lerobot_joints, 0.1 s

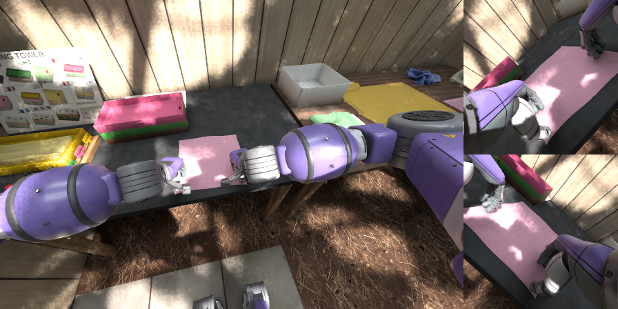R joints 97 45 -99 128 26 -79 85, 442 -99 22, 0 -6 -100, 99 12 -1, 38, tips 15 20 124, 21 74 125, 4 74 125, -13 74 122. L joints 89 47 -89 126 24 -75 73, 455 101 22, 3 6 -100, -98 20 -1, 38, tips 15 -21 124, 21 -74 126, 4 -74 125, -13 -73 121. Torso joints 407. Base. Camera 169 -16 481, 61 -13 -78, -21 -98 0
{"right_j1.pos": 96.7, "right_j2.pos": 45.1, "right_j3.pos": -98.7, "right_j4.pos": 127.5, "right_j5.pos": 25.7, "right_j6.pos": -79.1, "right_j7.pos": 84.7, "right_grip.pos": 40, "right_thumb_x.pos": 15.3, "right_thumb_y.pos": 20.4, "right_thumb_z.pos": 124.1, "right_index_x.pos": 21.2, "right_index_y.pos": 73.6, "right_index_z.pos": 125.2, "right_middle_x.pos": 3.9, "right_middle_y.pos": 73.5, "right_middle_z.pos": 125.3, "right_ring_x.pos": -12.8, "right_ring_y.pos": 74.0, "right_ring_z.pos": 121.8, "left_j1.pos": 88.9, "left_j2.pos": 47.2, "left_j3.pos": -89.3, "left_j4.pos": 125.7, "left_j5.pos": 24.4, "left_j6.pos": -75.5, "left_j7.pos": 73.5, "left_grip.pos": 40, "left_thumb_x.pos": 15.2, "left_thumb_y.pos": -20.7, "left_thumb_z.pos": 124.3, "left_index_x.pos": 21.1, "left_index_y.pos": -73.9, "left_index_z.pos": 125.6, "left_middle_x.pos": 4.1, "left_middle_y.pos": -73.6, "left_middle_z.pos": 125.2, "left_ring_x.pos": -12.6, "left_ring_y.pos": -72.8, "left_ring_z.pos": 121.3, "t1.pos": 406.6, "forward.pos": 0.0, "left.pos": 0.0, "turn_left.pos": 0.0}

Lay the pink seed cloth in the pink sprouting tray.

{"right_j1.pos": 96.4, "right_j2.pos": 45.1, "right_j3.pos": -98.9, "right_j4.pos": 127.9, "right_j5.pos": 24.8, "right_j6.pos": -79.5, "right_j7.pos": 85.0, "right_grip.pos": 42, "right_thumb_x.pos": 15.3, "right_thumb_y.pos": 19.4, "right_thumb_z.pos": 124.0, "right_index_x.pos": 21.1, "right_index_y.pos": 73.8, "right_index_z.pos": 125.1, "right_middle_x.pos": 4.0, "right_middle_y.pos": 74.7, "right_middle_z.pos": 125.2, "right_ring_x.pos": -12.5, "right_ring_y.pos": 74.7, "right_ring_z.pos": 121.6, "left_j1.pos": 88.8, "left_j2.pos": 47.3, "left_j3.pos": -89.3, "left_j4.pos": 125.9, "left_j5.pos": 24.3, "left_j6.pos": -75.6, "left_j7.pos": 73.6, "left_grip.pos": 41, "left_thumb_x.pos": 15.1, "left_thumb_y.pos": -19.9, "left_thumb_z.pos": 124.6, "left_index_x.pos": 21.1, "left_index_y.pos": -74.3, "left_index_z.pos": 125.6, "left_middle_x.pos": 4.2, "left_middle_y.pos": -74.8, "left_middle_z.pos": 125.1, "left_ring_x.pos": -12.5, "left_ring_y.pos": -74.9, "left_ring_z.pos": 121.4, "t1.pos": 406.6, "forward.pos": -0.1, "left.pos": 0.0, "turn_left.pos": 0.0}
